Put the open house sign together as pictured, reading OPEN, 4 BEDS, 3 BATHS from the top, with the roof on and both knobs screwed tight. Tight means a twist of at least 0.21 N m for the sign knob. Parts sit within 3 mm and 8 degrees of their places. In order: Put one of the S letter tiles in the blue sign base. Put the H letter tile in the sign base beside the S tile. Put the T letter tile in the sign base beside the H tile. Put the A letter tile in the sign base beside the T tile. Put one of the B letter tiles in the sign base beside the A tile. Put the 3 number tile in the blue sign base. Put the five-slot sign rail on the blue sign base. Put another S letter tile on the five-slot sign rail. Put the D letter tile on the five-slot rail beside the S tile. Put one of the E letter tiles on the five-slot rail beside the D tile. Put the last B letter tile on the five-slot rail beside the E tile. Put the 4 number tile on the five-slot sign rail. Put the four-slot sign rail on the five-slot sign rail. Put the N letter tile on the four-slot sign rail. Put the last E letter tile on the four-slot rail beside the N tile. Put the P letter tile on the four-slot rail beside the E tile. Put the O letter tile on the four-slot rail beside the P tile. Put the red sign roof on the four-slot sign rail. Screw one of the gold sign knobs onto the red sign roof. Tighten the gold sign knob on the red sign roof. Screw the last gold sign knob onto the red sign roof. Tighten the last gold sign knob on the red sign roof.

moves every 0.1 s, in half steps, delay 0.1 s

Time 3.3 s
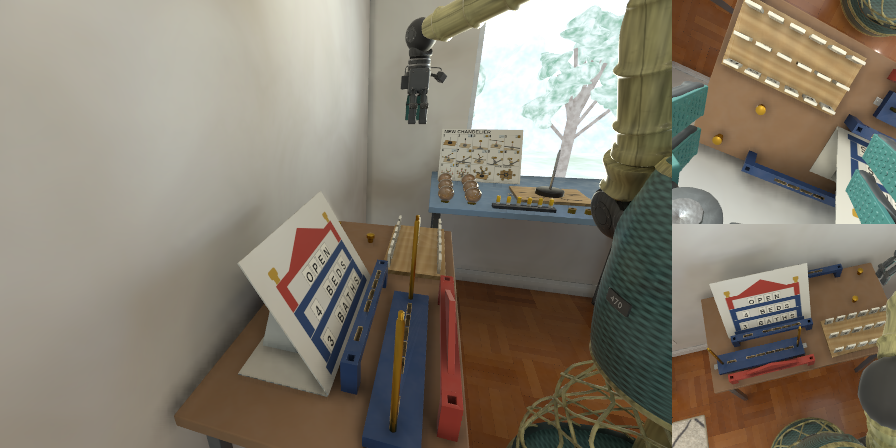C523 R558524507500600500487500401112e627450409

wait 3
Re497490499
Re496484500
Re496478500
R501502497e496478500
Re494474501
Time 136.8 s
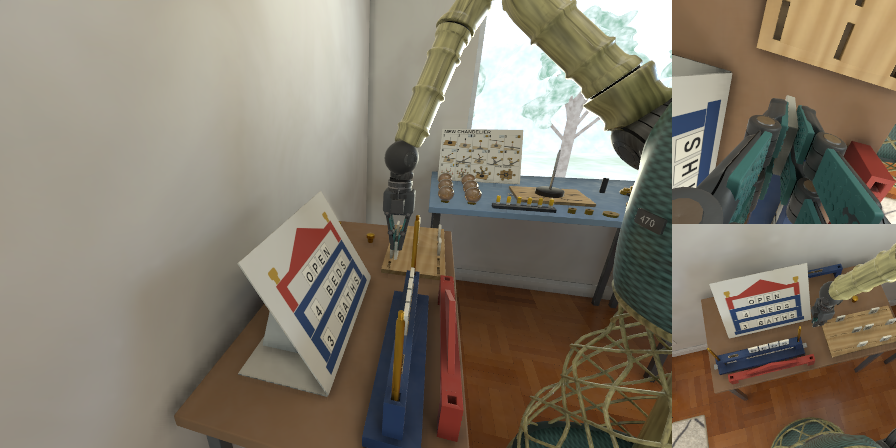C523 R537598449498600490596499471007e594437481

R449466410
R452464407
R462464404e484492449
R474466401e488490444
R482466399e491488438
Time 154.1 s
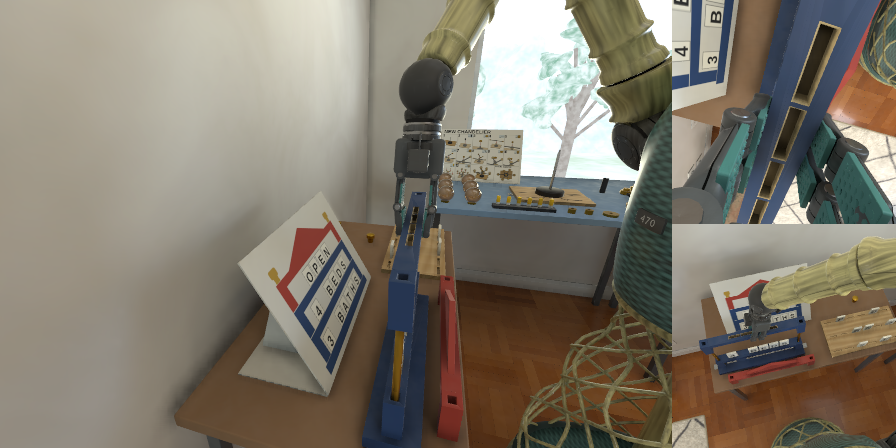C523 R532558382493598480596501471032e602420449

R502568499
R503574501
R503576501
R503576501
R503568501
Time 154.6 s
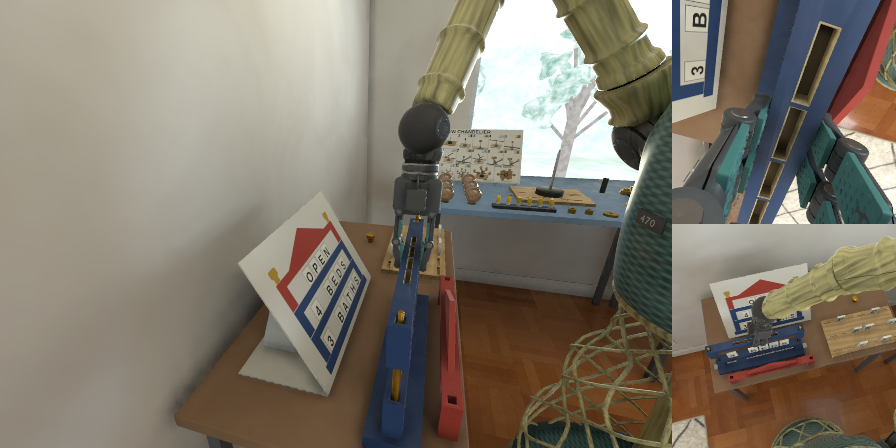C523 R532577382493598480596501471032e591428443

R503558501
R503542501
R503528501
R503518501
R503512501
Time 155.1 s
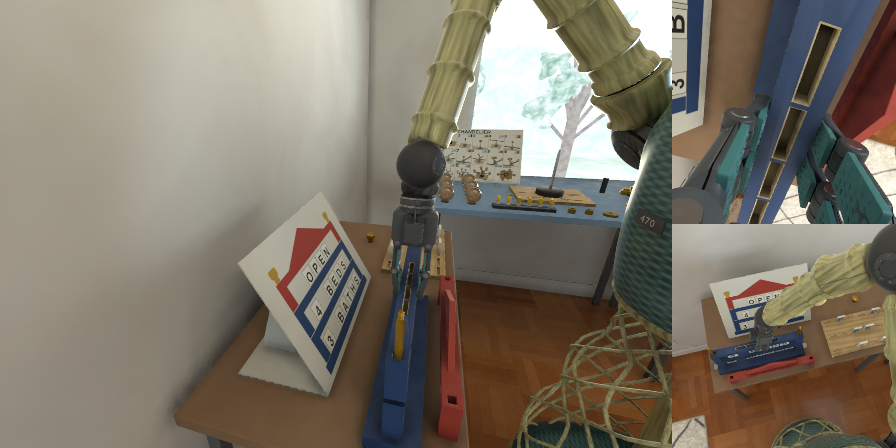C523 R532589382493598480596501471032e585432439

R503506501
R503502501
hold
hold
R500498500500500500500
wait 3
R500500500500500500514
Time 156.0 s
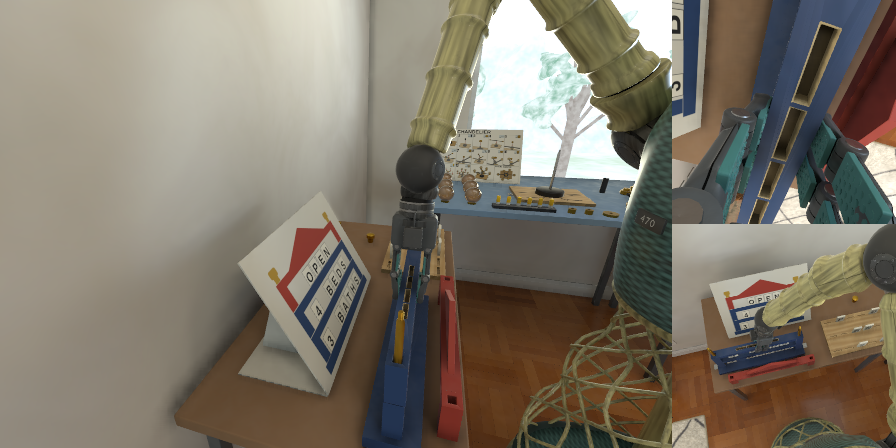C523 R532590382493598480596501471032e584433439

hold
hold
hold
R502496499
R502488499
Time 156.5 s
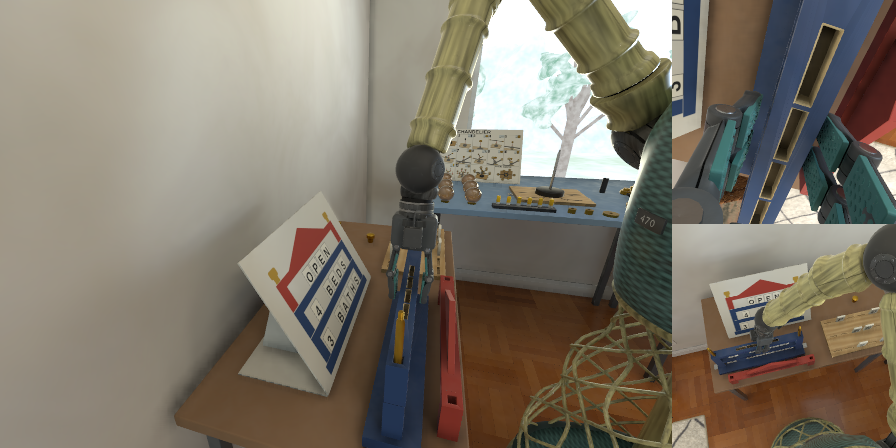C523 R532590382493598480596501471046e584433439

R504472502
R504450507501500497500
R507432519501500497497
R512420540502500499500
R520416558502500499496
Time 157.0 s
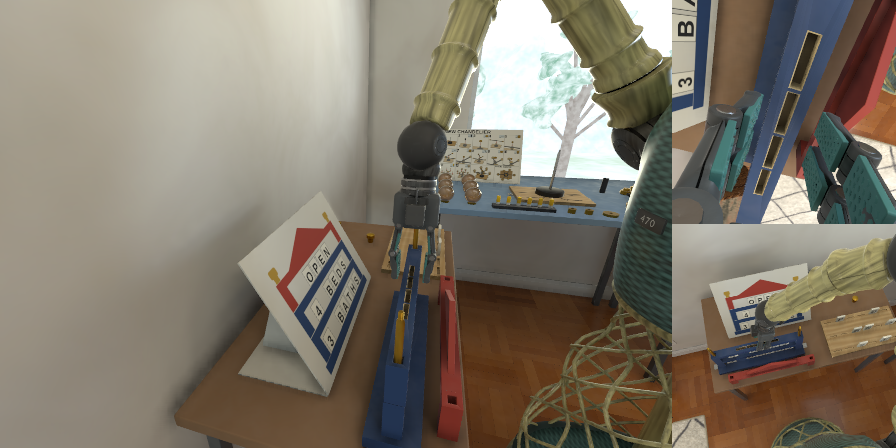C523 R533578385494598480596500471043e590428444

R524416572503500498500
R526426580503500498500
R526438587505500497500
R528454595505498497496
R530470601506500499500
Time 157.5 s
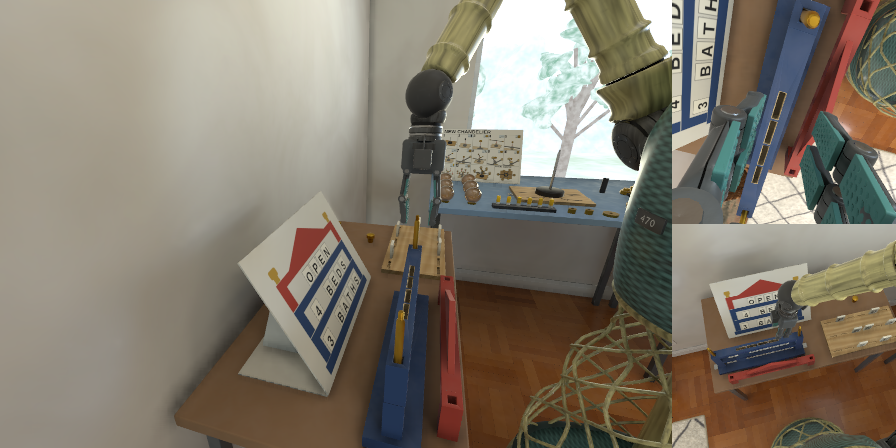C523 R541557409495599484596500471037e615417467

R531488607506500499500
R532504609507500496500
R529520608507500496496
R528534606507500496500
R527540600506500499500
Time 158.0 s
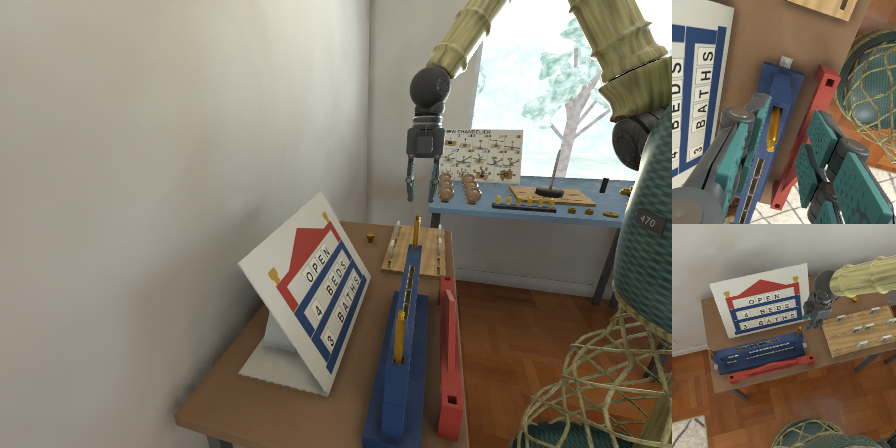C523 R548558435496599488596500471034e626417480

R530544598506500499500
R530548598508500498497
R529550599
R526552599506500499500
R525554597508500498500
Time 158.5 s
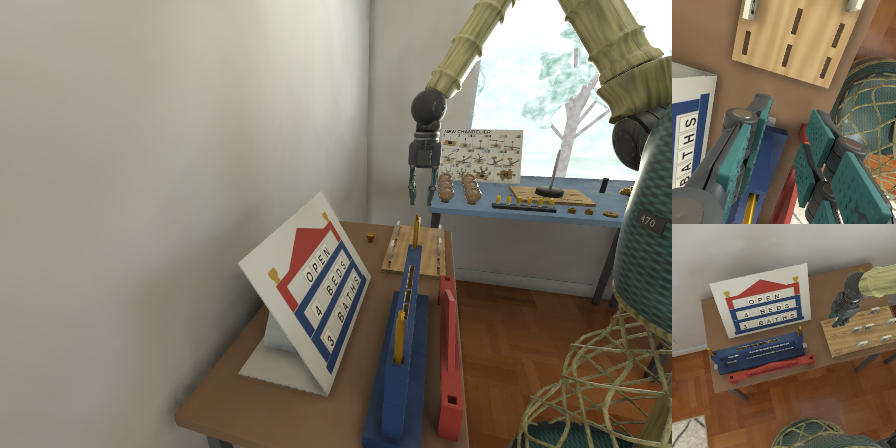C523 R556570462498600491596500471030e631421491

R527556596
R527556596506500499500
R525556597506500499500
R524558595508500498500
R521564590e480534533
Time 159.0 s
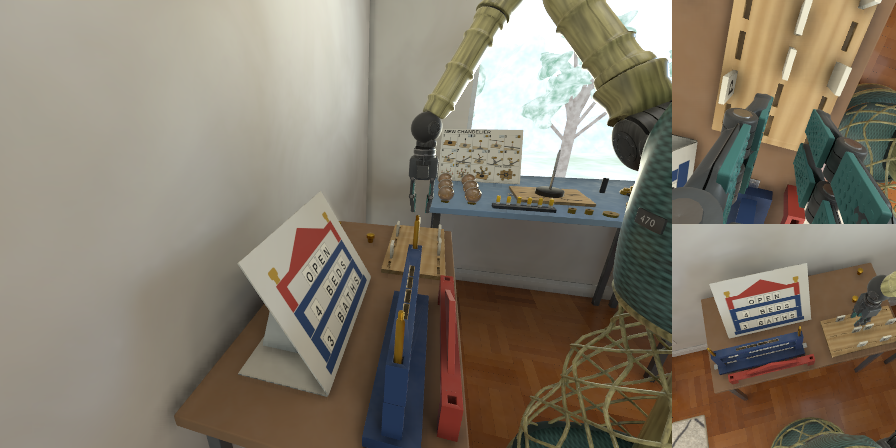C523 R563585488499600496596499471031e630428502

R520568586506500499500e475538533
R520572577506500499500e467540527
R517570555
R509560532
R504542514
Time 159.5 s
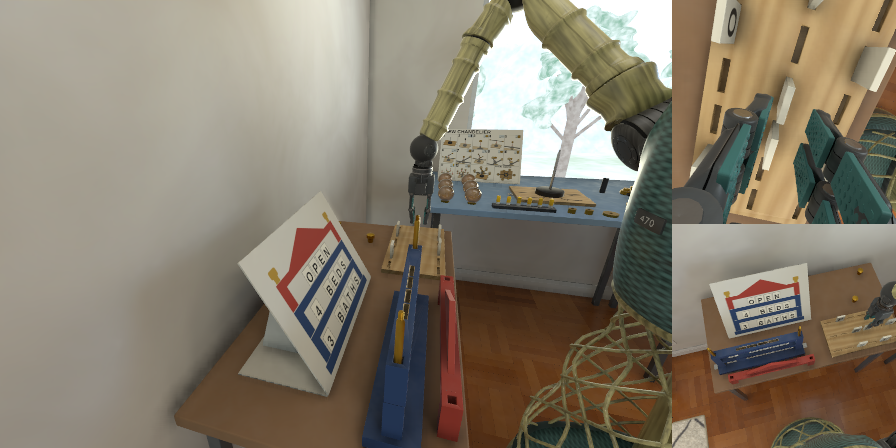C523 R567604507501600499596499471031e624439511

R502526503
hold
R500502500
hold
hold
R500508500
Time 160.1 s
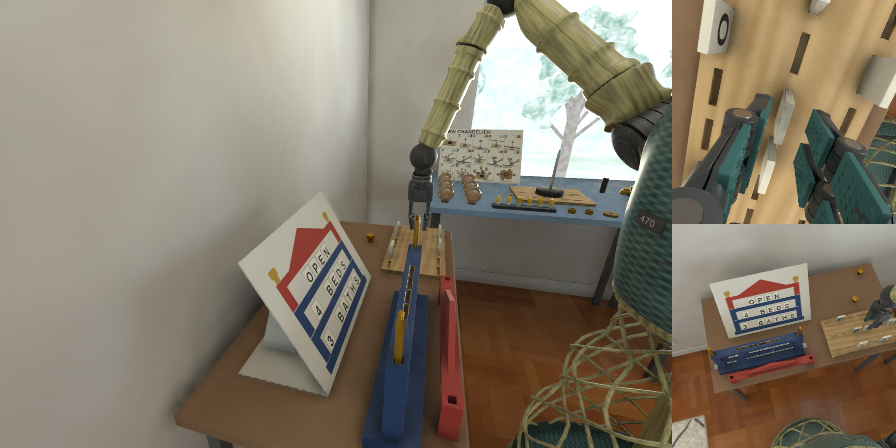C523 R568609508500600499596499471031e619442511

R502520499
R500534500
R500542500
R500538500
R499526498
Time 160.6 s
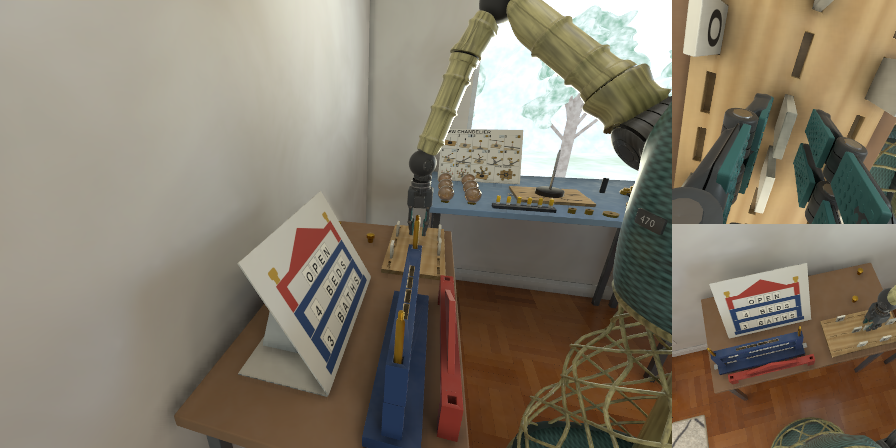C523 R568615508501600499596499471031e613446511

R502510499
hold
hold
R499500498502498499470
hold
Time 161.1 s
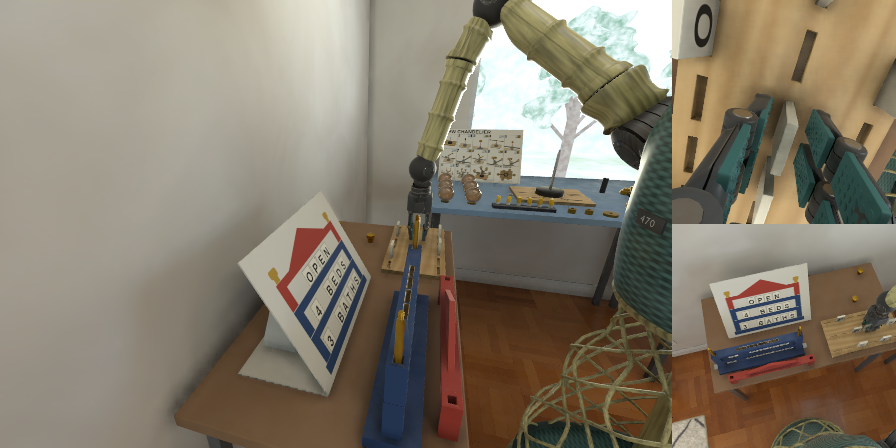C523 R568619508500600499596500471031e609448511

R499500498500500500500
hold
R502498499
R502488499
R502476499
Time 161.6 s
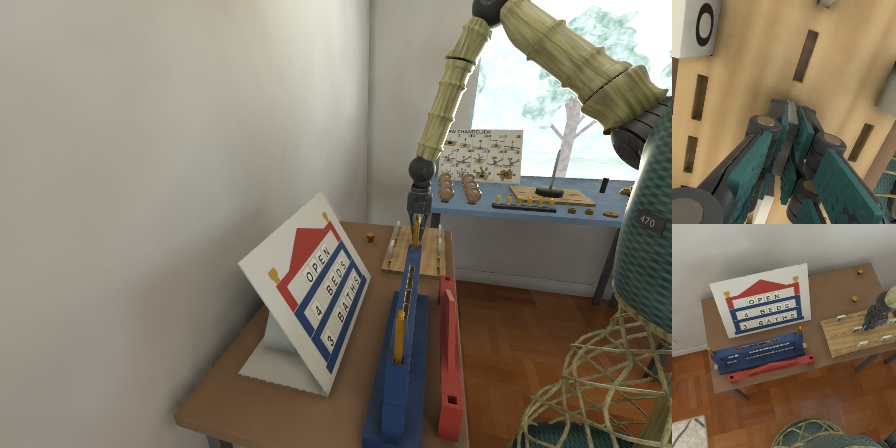C523 R568619508501600500596499471007e609448510

R500458500
R499446498
R494434490
R488428477
R479422457
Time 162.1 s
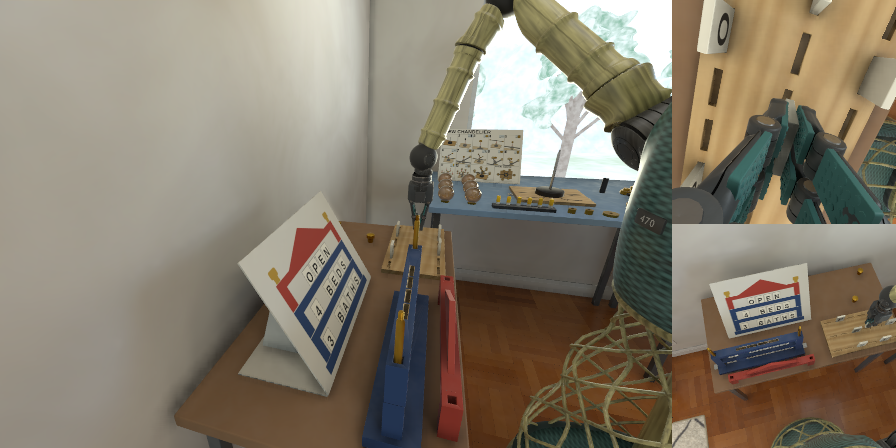C523 R567605507500600500596500471007e621438509

R469422437
R461428423e512460461
R460436417e502468460
R460444412e494472455
R459450411e490476455
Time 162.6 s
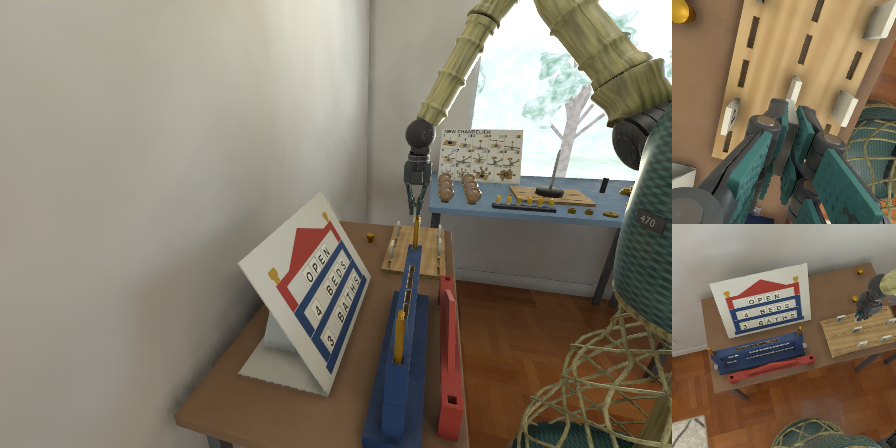C523 R559587490501600500596500471007e624429500

R457452407e485478455
R457454407e482480455
R456454405e481482453
R455454408e482486455
R455452408e484486454
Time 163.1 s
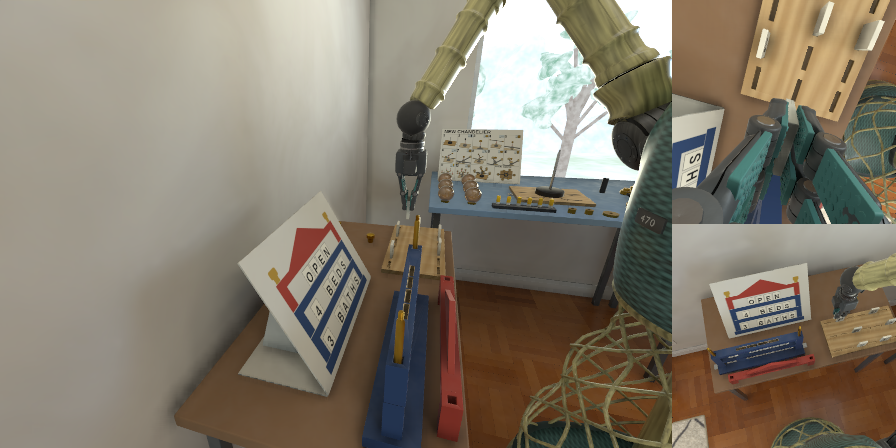C523 R547574466501600500596499472007e619423485

R457452407e484488454
R461452407e486488453
R468454403e488488452
R474460401e486488445
R482468395e483488440
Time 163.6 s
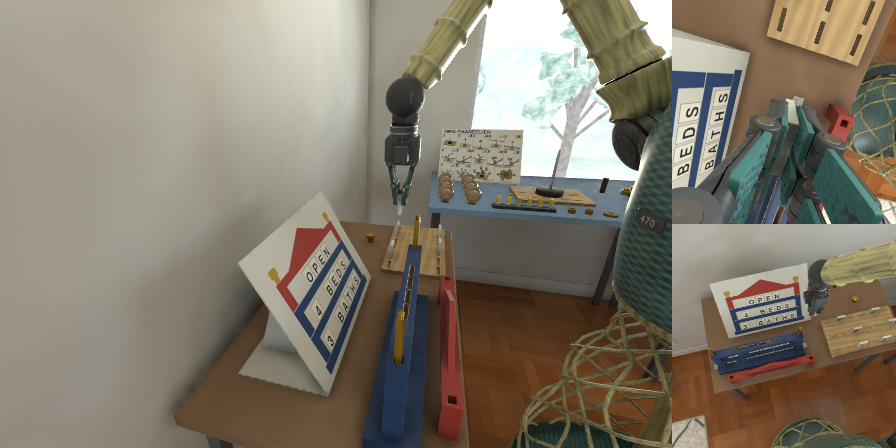C523 R537561440501600500596499472007e615418471

R489480391500500500500e481492437
R496494391e477496434
R503510391
R507524394
R507542410
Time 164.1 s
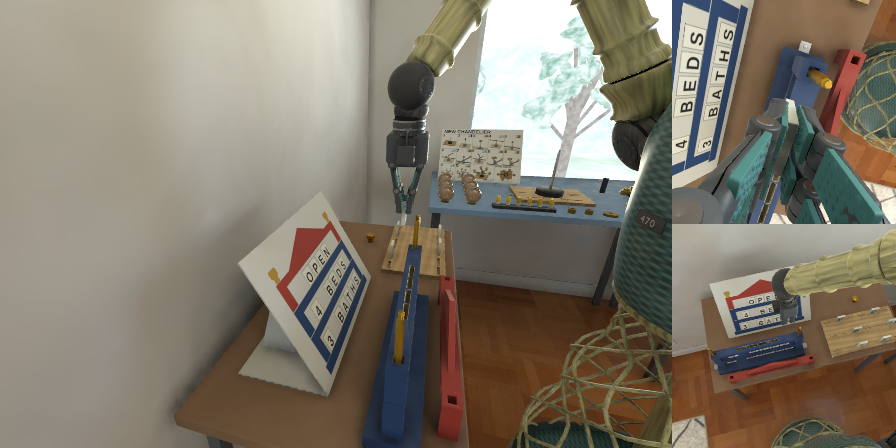C523 R534557411501600501596499472007e609416452

R508554430
R504562460
R502558487
R502546499
R501530502
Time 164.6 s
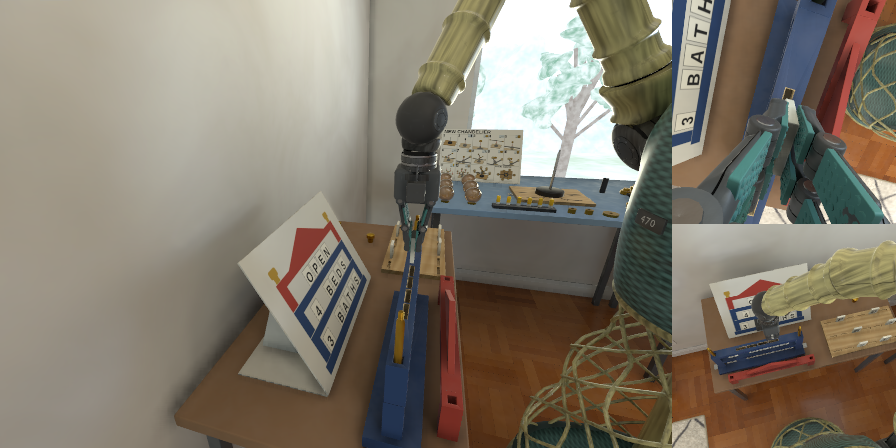C523 R536571395501600500596499472007e599421438

R501516502
R500504500
hold
hold
R500500500501500502500
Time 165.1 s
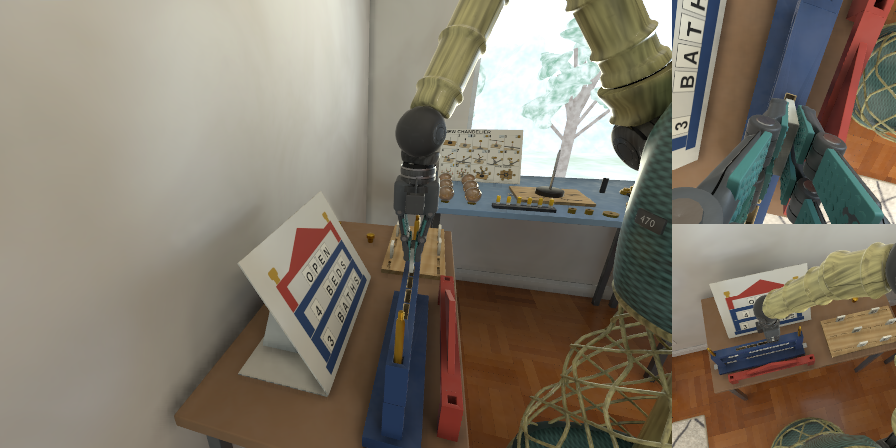C523 R536575395501600500596499472007e596423436

R503504501500502504500
R503508501
R503508501
R500510500
R500510500
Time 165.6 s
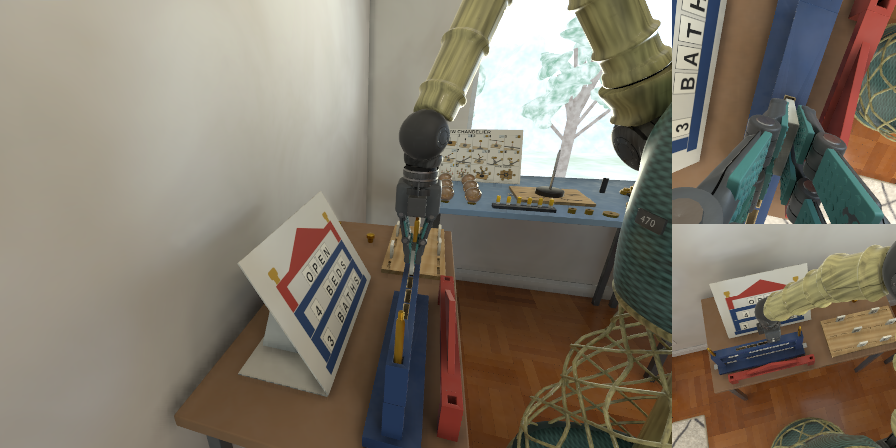C523 R536577396499600500596501471007e596422434

R500508500
R500508500
R500510500
R500510500
R500508500
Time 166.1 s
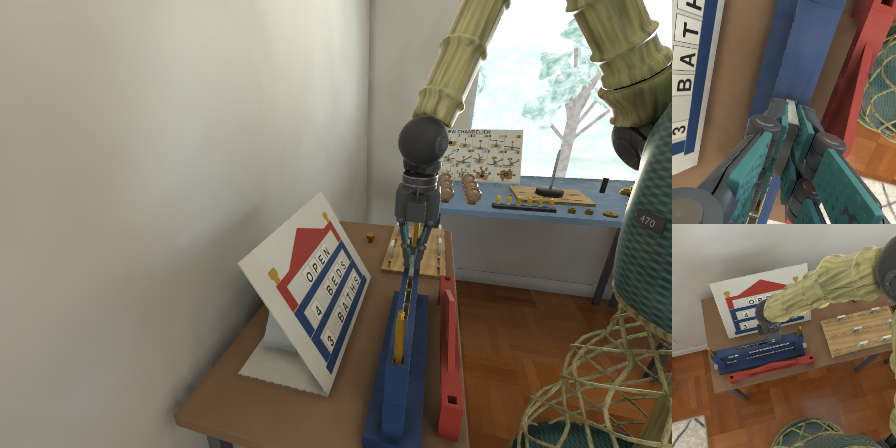C523 R536580396499600500596501471007e594424433

hold
hold
R500502500500500500523
hold
hold
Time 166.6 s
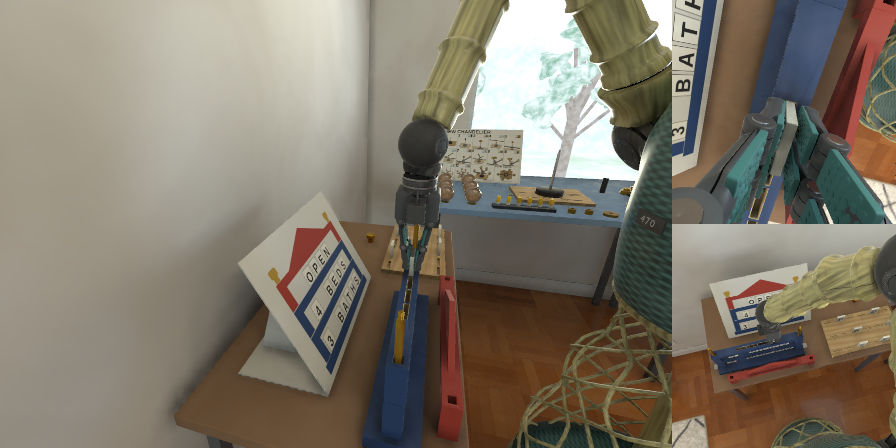C523 R536581396499600500596501471022e594424433

hold
R500496500
R500488500
R500476500
R502456499
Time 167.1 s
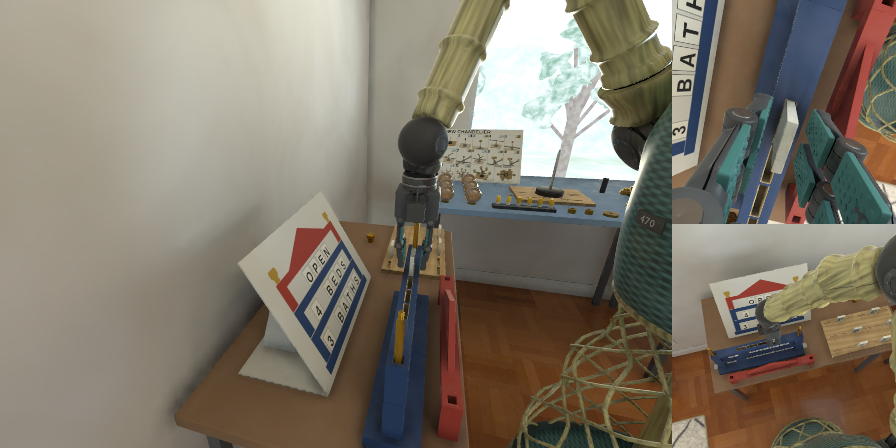C523 R536579396499600500596501471031e595424434

R501438502
R508430518
R520432542
R532438565
R541448580
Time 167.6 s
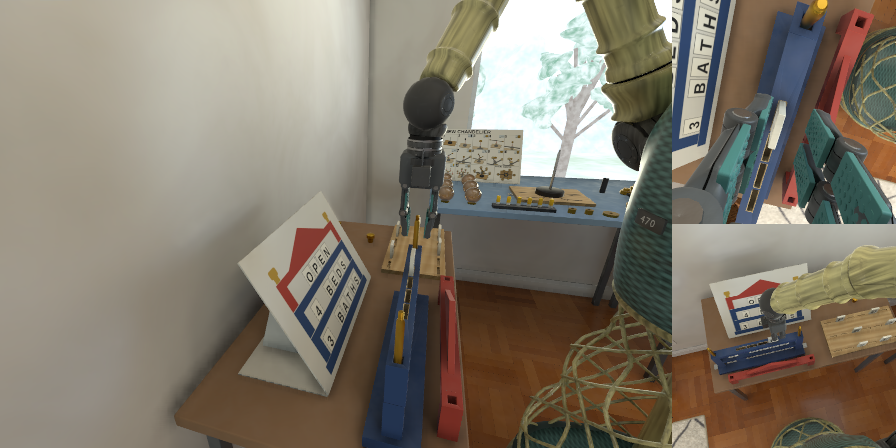C523 R540561404499600500596501471031e610414446

R544462590
R545480596
R546500601501500497500
R546514601
R544528597
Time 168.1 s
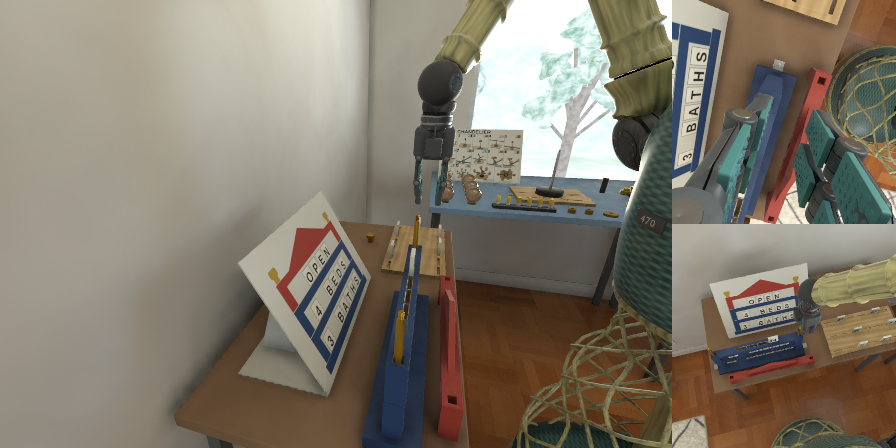C523 R551556427499600499596501471031e624411462

R543536596
R542544594
R540548595
R540548595
R539546593
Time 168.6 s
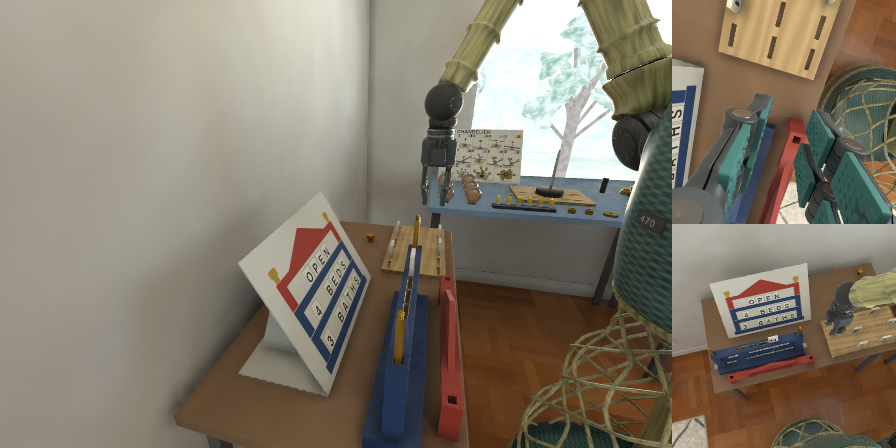C523 R562567453499600499596500471031e631414477

R540544595502498499500
R540544595e513520553
R542546594e513522550
R542546594
R542546594
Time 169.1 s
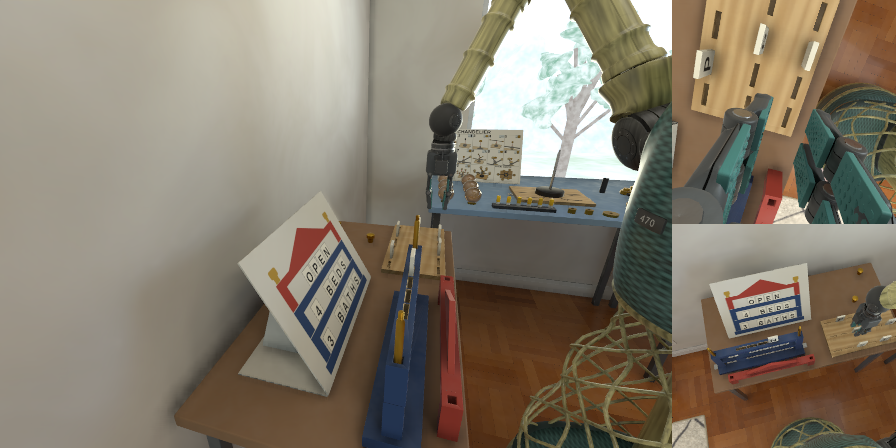C523 R573579479500600499596500472031e636419492

R542546594
R542548594
R541550592
R539554589
R536560581503500498500
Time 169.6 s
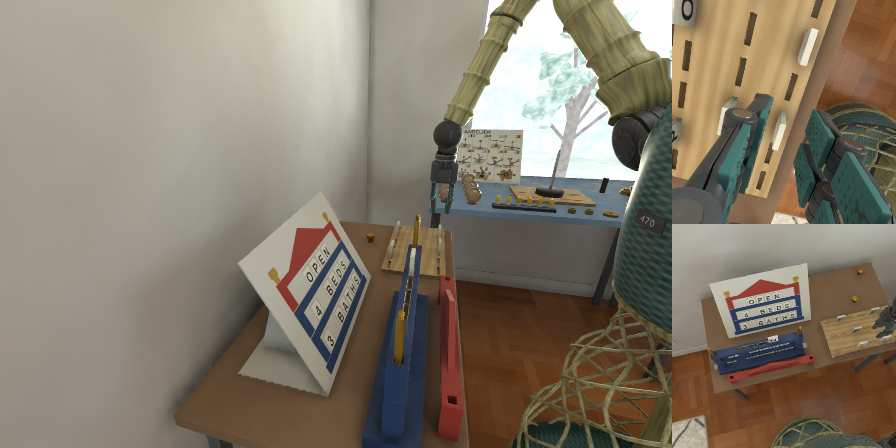C523 R584592504500600499596500472031e640427506

R528564563
R517562541502500499500e462538527
R510546520
R504528507
R500514500
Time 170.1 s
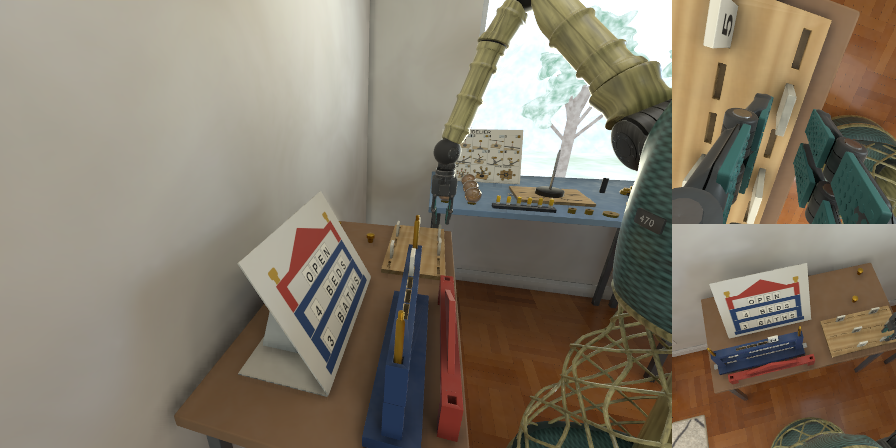C523 R589607516501600499596499471031e635438516

hold
hold
hold
R502508499
R502518499
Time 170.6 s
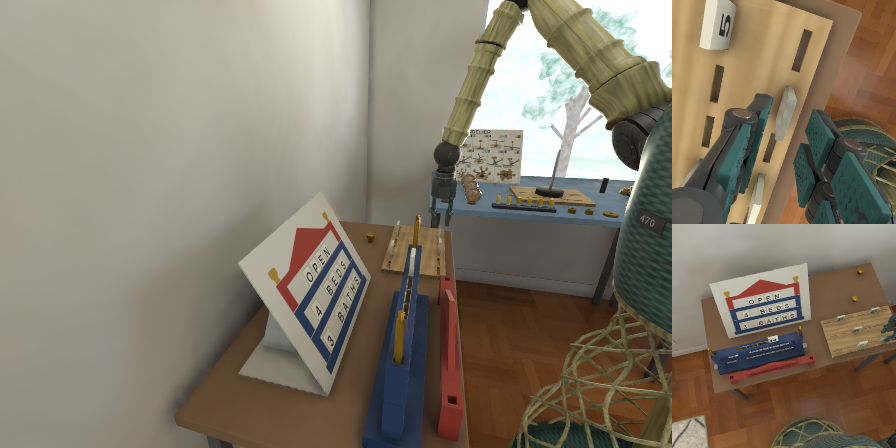C523 R589609516501600500596499471031e632438515

R500534500
R500544500
R499540498
R499526498
R502510499
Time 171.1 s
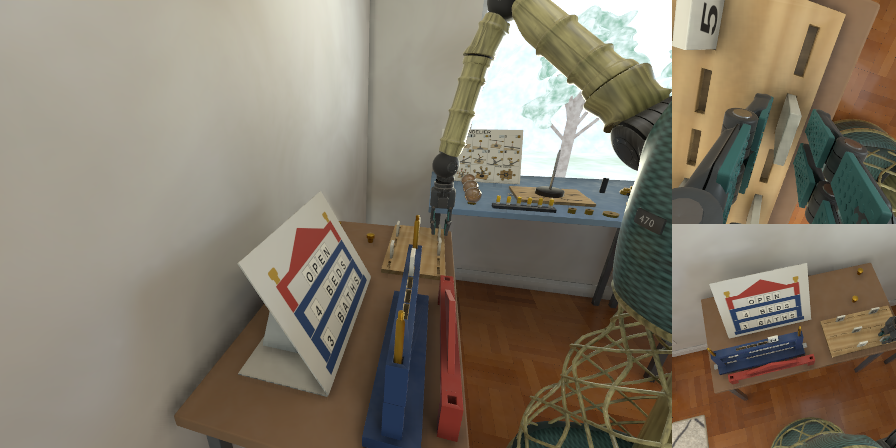C523 R589618516501600500596499472031e621444514

hold
hold
R500500500500500500470
hold
hold
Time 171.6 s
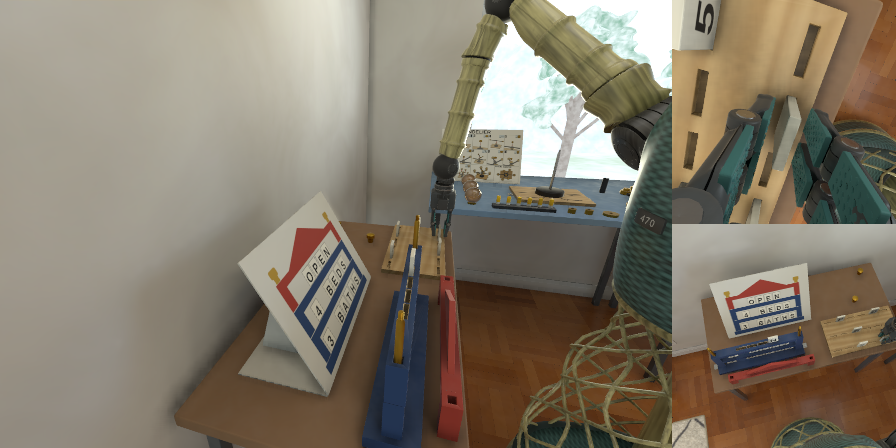C523 R590619516501600500596499471019e619445514

hold
R501496497
R502488499
R502476499
R499460498
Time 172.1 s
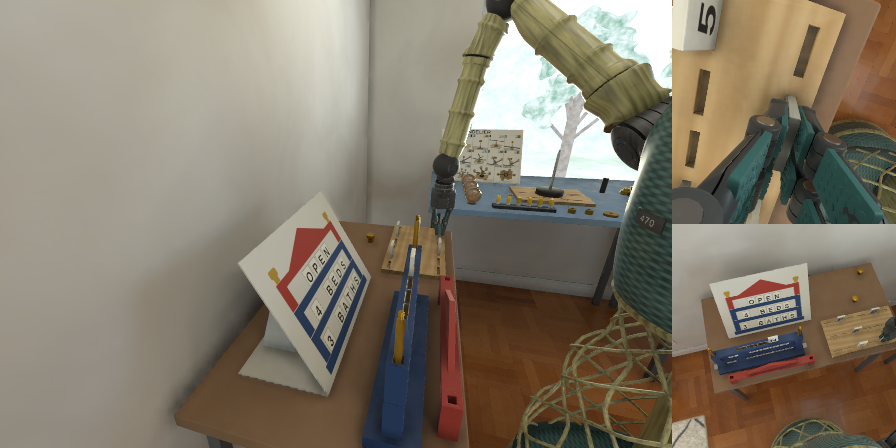C523 R590618516501600500596499471007e620444514

R497448495
R493446476
R484448454
R476444433
R473440419e505456450
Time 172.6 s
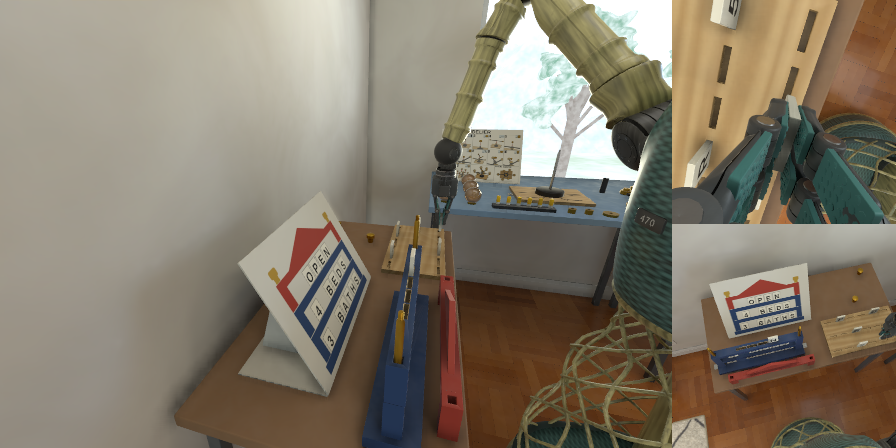C523 R587604509500600500596500471007e630435511

R471440412e507458449
R470442411e508462451
R469444409e509464453
R471446408e509468457
R468448407e508472458
